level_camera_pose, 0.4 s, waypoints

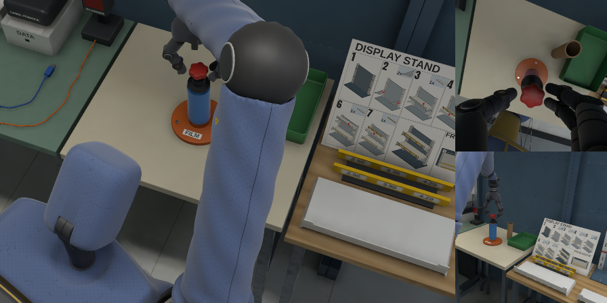R -41 1224 1016, 0 100 0, 100 0 -7, 52, tips 0 -38 176, 15 36 178, -15 37 178. Camera 1445, 2 84 54, 100 -2 0
R490806504500600500600500493052t500500500i500500500m500500500

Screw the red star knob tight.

R490806504500600500575500566043t500507500i500493500m500493500
